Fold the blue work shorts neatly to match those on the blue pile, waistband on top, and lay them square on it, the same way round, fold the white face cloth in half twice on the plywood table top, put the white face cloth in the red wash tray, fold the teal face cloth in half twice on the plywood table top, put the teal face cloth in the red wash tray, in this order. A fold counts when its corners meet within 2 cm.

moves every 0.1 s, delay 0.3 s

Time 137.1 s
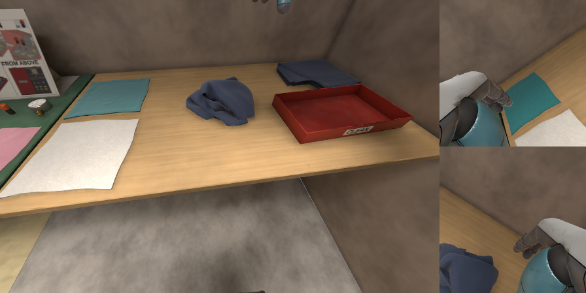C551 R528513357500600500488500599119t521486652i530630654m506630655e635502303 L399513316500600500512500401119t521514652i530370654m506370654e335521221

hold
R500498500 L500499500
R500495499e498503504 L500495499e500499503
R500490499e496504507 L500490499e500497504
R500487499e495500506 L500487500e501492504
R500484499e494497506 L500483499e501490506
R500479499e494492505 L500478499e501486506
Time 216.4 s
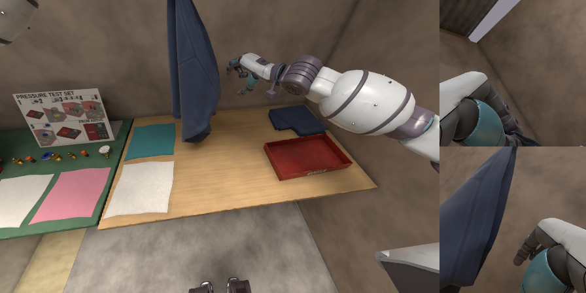C551 R519579398457576548449435557046t521513653i521603654m509554593e651574296 L479506387566571526434571474000t519455654i529438655m506439655e362543294

hold
hold
hold
hold
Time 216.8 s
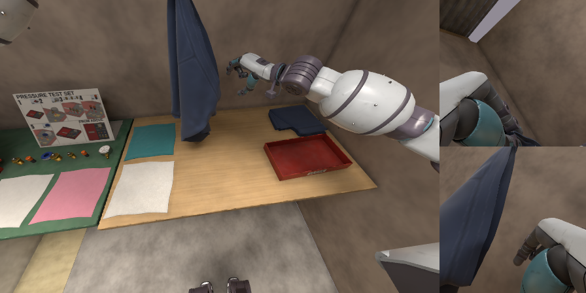C551 R519579398457576548449435557046t521513653i521603654m509554593e651574296 L479506387566571526434571474000t519455654i529438655m506439655e362543294

hold
hold
hold
hold
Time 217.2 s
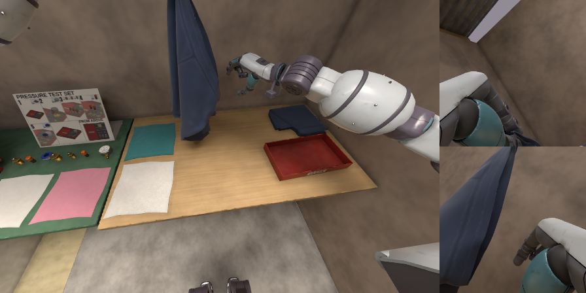C551 R519579398457576548449435557046t521513653i521603654m509554593e651574296 L479506387566571526434571474000t519455654i529438655m506439655e362543294

hold
hold
hold
hold
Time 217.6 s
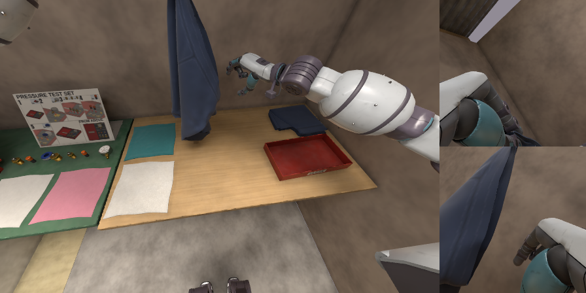C551 R519579398457576548449435557046t521513653i521603654m509554593e651574296 L479506387566571526434571474000t519455654i529438655m506439655e362543294

hold
hold
hold
hold
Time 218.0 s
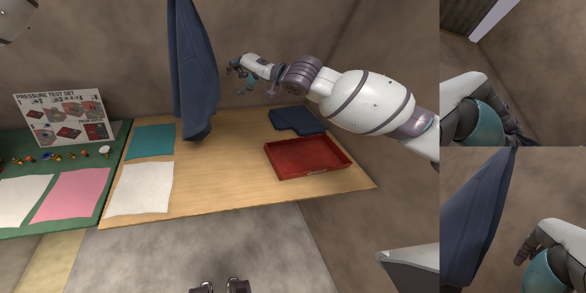C551 R519579398457576548449435557046t521513653i521603654m509554593e651574296 L479506387566571526434571474000t519455654i529438655m506439655e362543294

hold
hold
hold
hold
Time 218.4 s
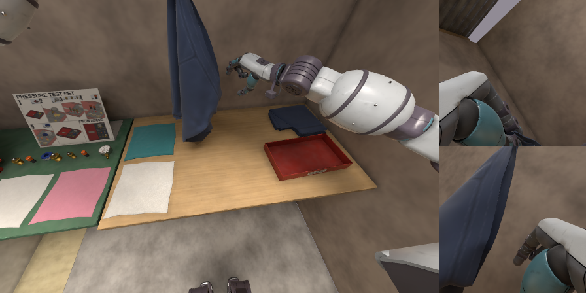C551 R519579398457576548449435557046t521513653i521603654m509554593e651574296 L479506387566571526434571474000t519455654i529438655m506439655e362543294

hold
hold
hold
hold
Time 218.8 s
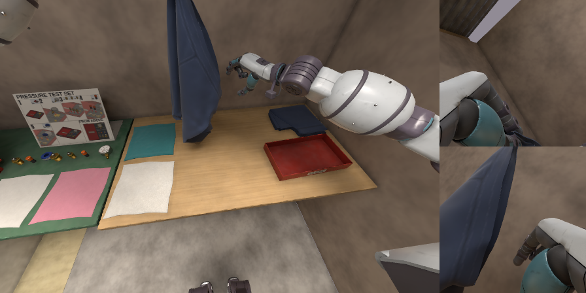C551 R519579398457576548449435557046t521513653i521603654m509554593e651574296 L479506387566571526434571474000t519455654i529438655m506439655e362543294

hold
hold
hold
hold
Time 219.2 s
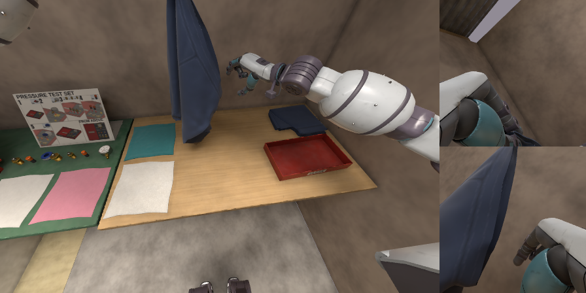C551 R519579398457576548449435557046t521513653i521603654m509554593e651574296 L479506387566571526434571474000t519455654i529438655m506439655e362543294

hold
hold
hold
hold
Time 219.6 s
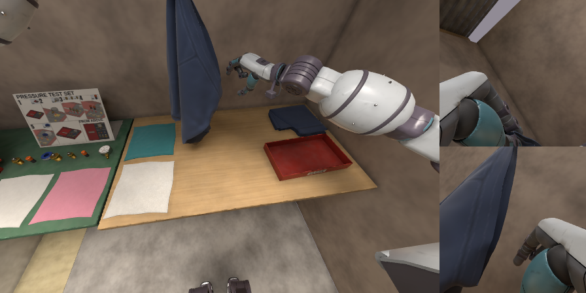C551 R519579398457576548449435557046t521513653i521603654m509554593e651574296 L479506387566571526434571474000t519455654i529438655m506439655e362543294

hold
hold
hold
hold
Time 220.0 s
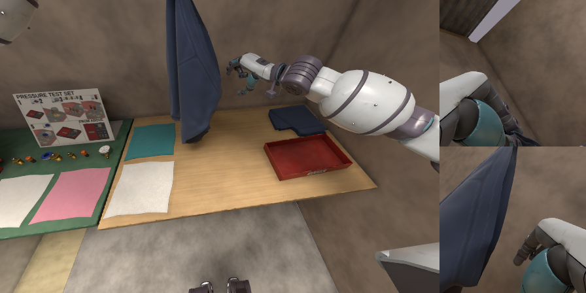C551 R519579398457576548449435557046t521513653i521603654m509554593e651574296 L479506387566571526434571474000t519455654i529438655m506439655e362543294

hold
hold
hold
hold
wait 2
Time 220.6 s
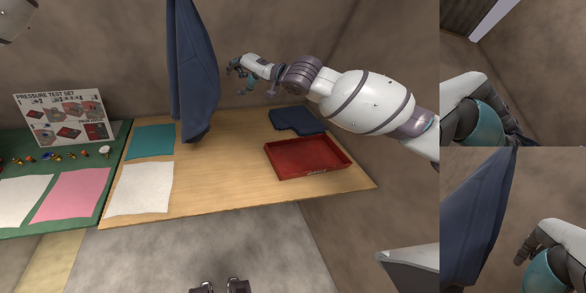C551 R519579398457576548449435557046t521513653i521603654m509554593e651574296 L479506387566571526434571474000t519455654i529438655m506439655e362543294

hold
hold
hold
hold
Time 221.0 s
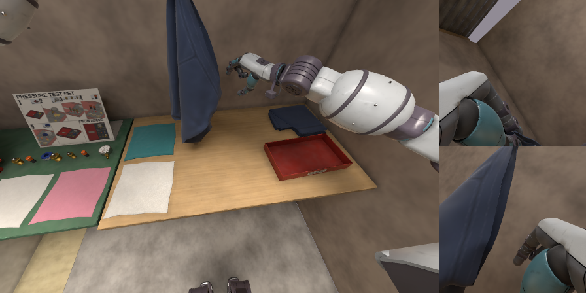C551 R519579398457576548449435557046t521513653i521603654m509554593e651574296 L479506387566571526434571474000t519455654i529438655m506439655e362543294

hold
hold
hold
hold
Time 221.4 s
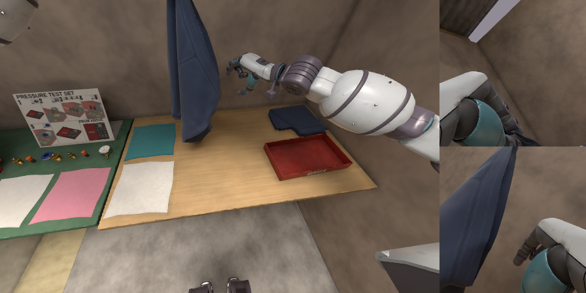C551 R519579398457576548449435557046t521513653i521603654m509554593e651574296 L479506387566571526434571474000t519455654i529438655m506439655e362543294

R501500502497499501500t500502500i500497500
R502500505494498502500t500501500i500499500
R503500508491496503500t501508500i501492500m500500499
R504501510489495504500t500501500i500498500m500500501
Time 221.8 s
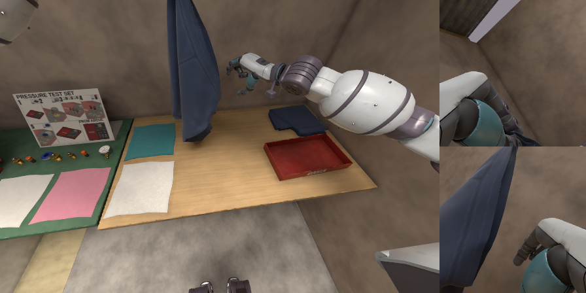C551 R519579398457576548449435557046t521513653i521603654m509554593e651574296 L479506387566571526434571474000t519455654i529438655m506439655e362543294

R505500511487494505500t500503500i500498500
R505500511485493506500m500500501
R505500511485493506500
R504501510485493506500e491498511
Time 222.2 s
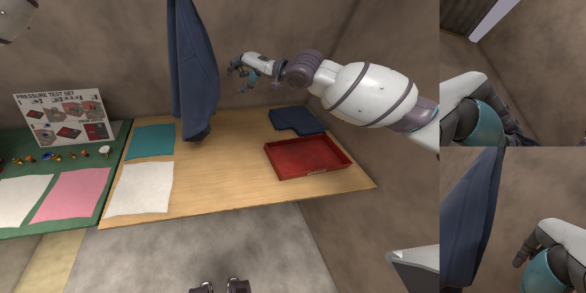C551 R520579401452580536449440562038t522517653i522597654m509554592e651568298 L479506387566571526434571474000t519455654i529438655m506439655e362543294

R502501509485493506500e489503512
R502501508484493506500
R501503507484492506500
R501502507485492506500
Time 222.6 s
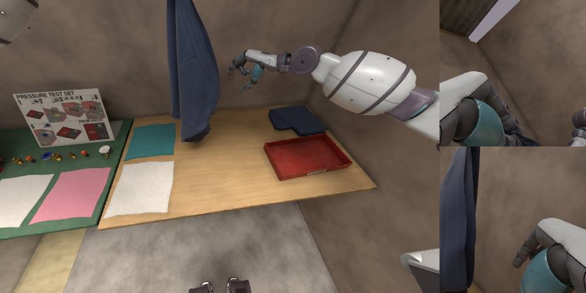C551 R521580405442580514447450569038t521518653i522598654m509554593e649564302 L479506387566571526434571474000t519455654i529438655m506439655e362543294

R501502506485493506500
R501503505485493505500
R501502505485493505500
R500503505485493505500
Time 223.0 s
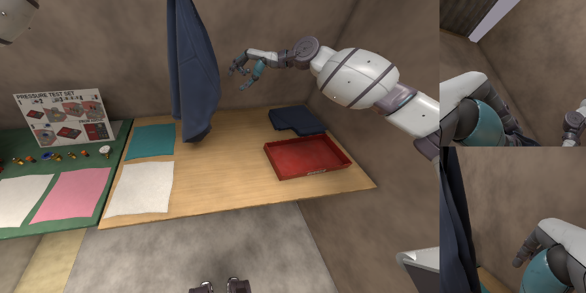C551 R522581407435575489443462573038t521518653i522598654m509554593e642569308 L479506387566571526434571474000t519455654i529438655m506439655e362543294

R500504504485493506500e483505514
R500503503485493506500
R500503503485493505500
R499504502485493505500
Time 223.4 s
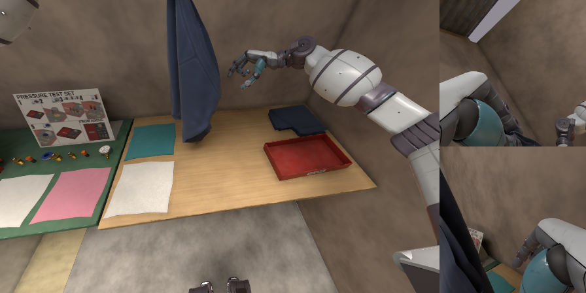C551 R522582408432565466438473574038t521518653i522598654m509554593e635573314 L479506387566571526434571474000t519455654i529438655m506439655e362543295

R496505500484493505500
R493505498484493505500
R490505496485493506500
R489505495486493506500
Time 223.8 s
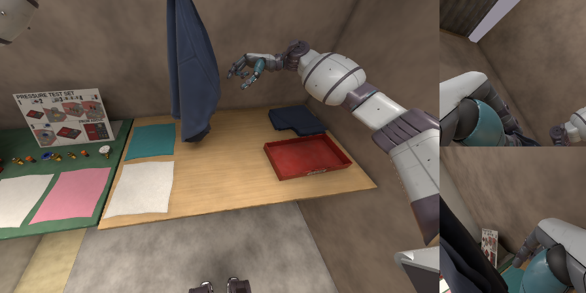C551 R522583408431549447433484572038t521518653i522598654m509554593e627575320 L479506387566571526434571474000t519455654i529438655m506439655e362543294

R488505494486493505500e477518507
R488504493487494504500e477522505
R490505494490495503500e481519503
R493503496493496503500e487513502
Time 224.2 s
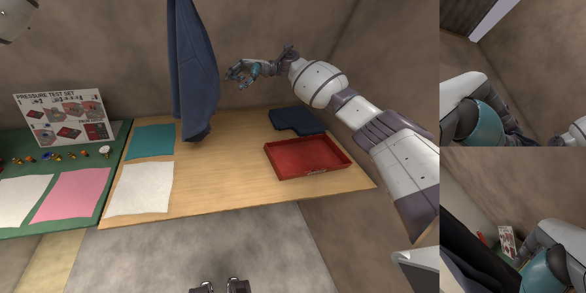C551 R518584406434529431427494568038t521518653i522598654m509554593e619579324 L479506387566571526434571474000t519455654i529438655m506439655e362543294

R497501498e493506501
Re497503500
hold
hold
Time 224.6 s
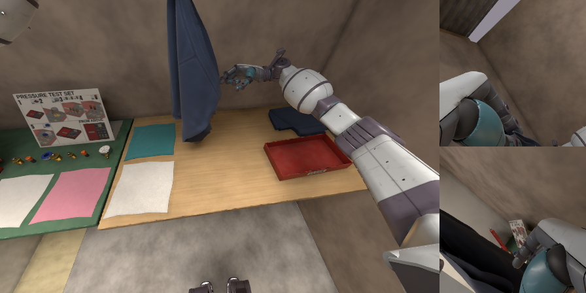C551 R514585403438515423422500562038t521518653i522598654m509554593e611587326 L479506387566571526434571474000t519455654i529438655m506439655e362543294

hold
hold
hold
hold
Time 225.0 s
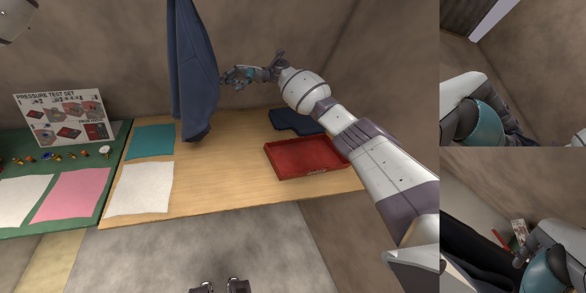C551 R514585403439514422422500562038t521518653i522598654m509554593e610588326 L479506387566571526434571474000t519455654i529438655m506439655e362543295

hold
hold
hold
hold
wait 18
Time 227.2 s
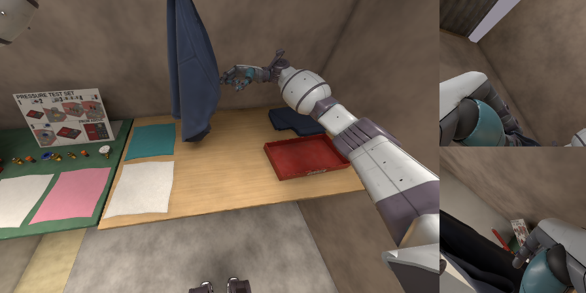C551 R514585403439514422422500562038t521518653i522598654m509554593e610588326 L479506387566571526434571474000t519455654i529438655m506439655e362543294

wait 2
R498500497
R496501495
R494502492
R492502490
R490502488
R489502487
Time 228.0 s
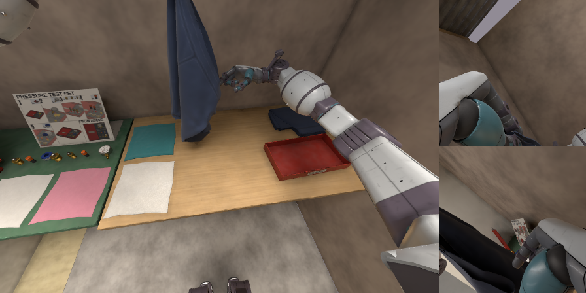C551 R513586402439514422422500562038t521518653i522598654m509554593e610588325 L479506387566571526434571474000t519455654i529438655m506439655e362543294

R489503487
R489502487
R490502487
R491502489
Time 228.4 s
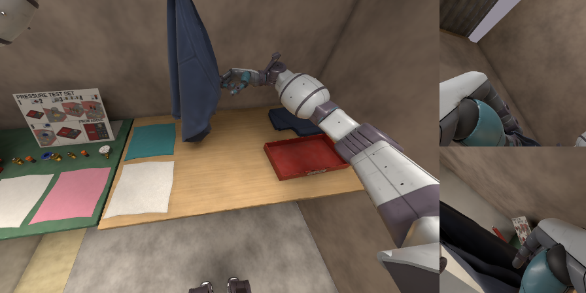C551 R509587397439514422421500562038t521518653i522598654m509554593e612591323 L479506387566571526434571474000t519455654i529438655m506439655e362543294

R493502491
R495501494
R498501497
hold
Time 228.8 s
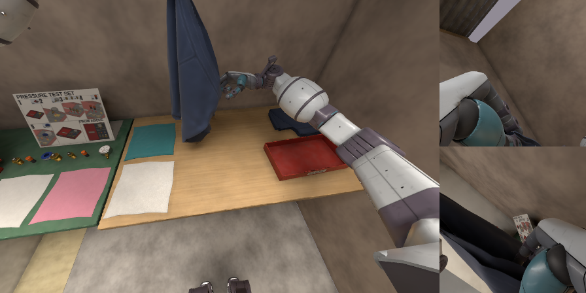C551 R504587392439514422422500562038t521518653i522598654m509554593e614593321 L479506387566571526434571474000t519455654i529438655m506439655e362543295

hold
hold
hold
hold
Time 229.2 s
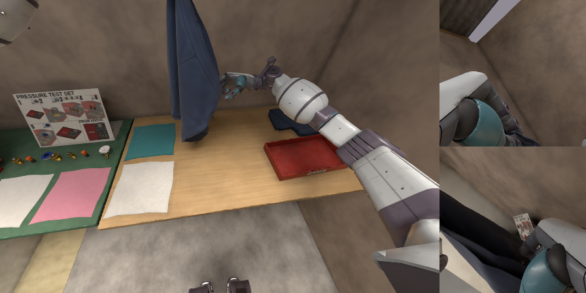C551 R504588391439514422422500562038t521518653i522598654m509554593e614594320 L479506387566571526434571474000t519455654i529438655m506439655e362543294

hold
hold
hold
hold
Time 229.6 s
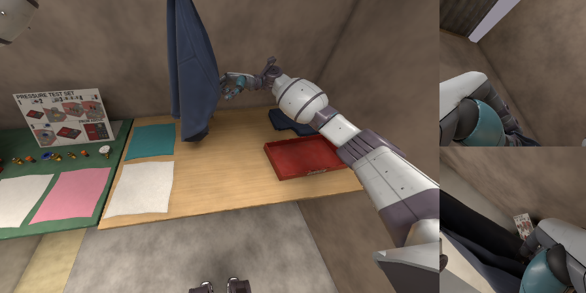C551 R504588391439514422422500562038t521518653i522598654m509554593e614594320 L479506387566571526434571474000t519455654i529438655m506439655e362543294

hold
hold
hold
hold
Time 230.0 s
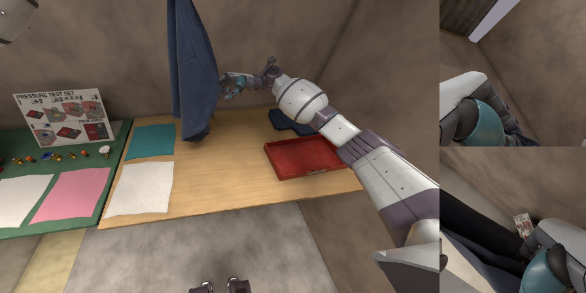C551 R504588391439514422422500562038t521518653i522598654m509554593e614594320 L479506387566571526434571474000t519455654i529438655m506439655e362543294

hold
hold
hold
hold
hold
